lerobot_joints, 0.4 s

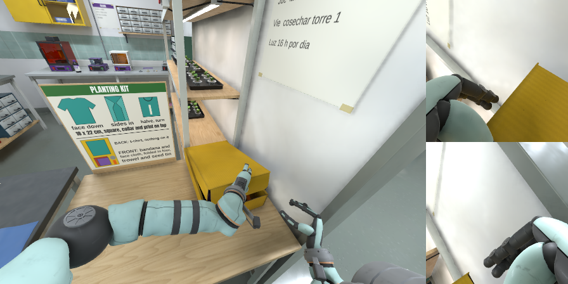R joints -51 0 13 136 24 25 56, 238 -399 983, 99 14 5, 11 -93 36, 31, tips 6 3 104, 16 49 107, 2 45 104. L joints 89 -6 -89 81 10 -64 116, 387 -330 972, 42 -51 -75, -48 58 -66, 78, tips 14 6 104, 17 -85 106, 4 -85 105. Torso joints 258. Base. Head -27 30. Camera 129 -43 1402, 71 -39 -58, -45 -89 5
{"right_j1.pos": -50.9, "right_j2.pos": -0.1, "right_j3.pos": 13.5, "right_j4.pos": 136.1, "right_j5.pos": 24.2, "right_j6.pos": 24.9, "right_j7.pos": 55.6, "right_grip.pos": 39, "right_thumb_x.pos": 6.1, "right_thumb_y.pos": 3.1, "right_thumb_z.pos": 104.2, "right_index_x.pos": 16.1, "right_index_y.pos": 48.7, "right_index_z.pos": 107.1, "right_middle_x.pos": 2.5, "right_middle_y.pos": 45.3, "right_middle_z.pos": 104.3, "left_j1.pos": 89.2, "left_j2.pos": -5.8, "left_j3.pos": -89.1, "left_j4.pos": 80.8, "left_j5.pos": 10.3, "left_j6.pos": -63.5, "left_j7.pos": 116.2, "left_grip.pos": 97, "left_thumb_x.pos": 13.5, "left_thumb_y.pos": 5.6, "left_thumb_z.pos": 103.7, "left_index_x.pos": 17.4, "left_index_y.pos": -85.1, "left_index_z.pos": 105.6, "left_middle_x.pos": 3.5, "left_middle_y.pos": -85.4, "left_middle_z.pos": 105.3, "t1.pos": 258.4, "forward.pos": 0.0, "left.pos": 0.0, "turn_left.pos": 0.0, "pan.pos": -26.9, "tilt.pos": 30.1}

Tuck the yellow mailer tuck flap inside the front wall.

{"right_j1.pos": -50.8, "right_j2.pos": -0.1, "right_j3.pos": 13.5, "right_j4.pos": 136.1, "right_j5.pos": 24.3, "right_j6.pos": 24.8, "right_j7.pos": 55.6, "right_grip.pos": 39, "right_thumb_x.pos": 6.2, "right_thumb_y.pos": 2.9, "right_thumb_z.pos": 104.2, "right_index_x.pos": 16.1, "right_index_y.pos": 50.3, "right_index_z.pos": 107.2, "right_middle_x.pos": 2.6, "right_middle_y.pos": 45.8, "right_middle_z.pos": 104.1, "left_j1.pos": 86.9, "left_j2.pos": -6.5, "left_j3.pos": -90.4, "left_j4.pos": 78.9, "left_j5.pos": 5.9, "left_j6.pos": -62.4, "left_j7.pos": 117.8, "left_grip.pos": 93, "left_thumb_x.pos": 10.4, "left_thumb_y.pos": 1.4, "left_thumb_z.pos": 104.6, "left_index_x.pos": 17.4, "left_index_y.pos": -85.3, "left_index_z.pos": 105.6, "left_middle_x.pos": 3.6, "left_middle_y.pos": -85.5, "left_middle_z.pos": 105.3, "t1.pos": 258.4, "forward.pos": 0.0, "left.pos": 0.0, "turn_left.pos": 0.0, "pan.pos": -26.8, "tilt.pos": 30.1}
